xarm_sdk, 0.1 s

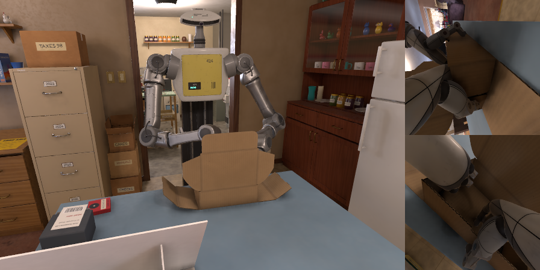R 515 -16 14, -27 -5 -96, 95 17 -28, 28, tips 15 21 122, 16 83 123, 7 47 80, -11 44 71. L 604 113 31, 79 4 -61, -3 100 2, 0, tips 17 -39 134, 25 -52 135, 6 -53 134, -12 -53 131. Base. Camera 1403 -227 542, -94 16 -31, 18 98 -2
right.set_servo_cartesian([515.4, -15.8, 14.2, -164.0, -0.1, 100.4])
right.set_gripper_position(229)
right.move_thumb(14.8, 20.7, 121.6)
right.move_index(16.5, 82.5, 122.8)
right.move_middle(7.0, 47.3, 80.1)
right.move_ring(-10.8, 43.5, 71.4)
left.set_servo_cartesian([603.6, 113.1, 31.3, 178.0, 52.2, -179.8])
left.set_gripper_position(0)
left.move_thumb(16.6, -38.9, 134.2)
left.move_index(25.2, -51.7, 134.7)
left.move_middle(6.3, -52.6, 133.7)
left.move_ring(-11.6, -53.2, 130.7)
base.move(0.0, 0.0, 0.0)

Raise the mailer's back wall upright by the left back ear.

right.set_servo_cartesian([513.9, -18.0, 0.9, -162.0, 0.2, 100.2])
right.set_gripper_position(283)
right.move_thumb(14.9, 21.7, 121.5)
right.move_index(14.5, 96.8, 126.8)
right.move_middle(6.5, 47.2, 80.1)
right.move_ring(-10.8, 43.5, 71.0)
left.set_servo_cartesian([611.0, 115.4, 16.9, 178.1, 51.7, -179.3])
left.move_thumb(18.6, -57.9, 127.7)
left.move_index(22.0, -43.8, 131.3)
left.move_middle(6.1, -49.1, 132.7)
left.move_ring(-11.6, -51.6, 130.2)
base.move(0.1, 0.0, 0.0)
